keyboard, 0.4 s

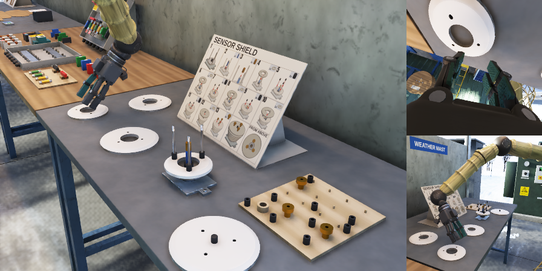R -382 483 1293, -60 76 -25, 49 10 -86, 52. Camera 555, 0 43 90, 100 0 0

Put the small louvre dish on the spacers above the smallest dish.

> f25
